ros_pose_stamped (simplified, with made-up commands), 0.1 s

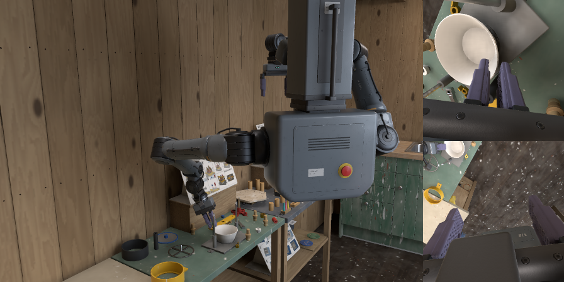R 392 5 693, 0 0 -100, 0 -100 0, 94. L 481 274 85, -10 -36 -93, 26 89 -38, 16. Base. Camera -1065 506 774, 97 -15 -18, -16 -99 -2
right_pose: {position: {x: 0.3919, y: 0.0047, z: 0.6929}, orientation: {x: -1.000, y: 0.000, z: 0.000, w: 0.000}}
right_gripper: {position: 0.0940}
left_pose: {position: {x: 0.4808, y: 0.2740, z: 0.0849}, orientation: {x: -0.140, y: -0.972, z: 0.189, w: 0.025}}
left_gripper: {position: 0.0155}
base: {forward: 0.0000, left: 0.0000, turn_left: 0.000}

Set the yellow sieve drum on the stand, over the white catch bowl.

right_pose: {position: {x: 0.3919, y: 0.0049, z: 0.6932}, orientation: {x: -1.000, y: 0.000, z: 0.000, w: 0.000}}
left_pose: {position: {x: 0.4653, y: 0.2895, z: 0.1021}, orientation: {x: -0.126, y: -0.975, z: 0.179, w: 0.029}}
left_gripper: {position: 0.0265}
base: {forward: 0.0000, left: -0.0001, turn_left: 0.000}
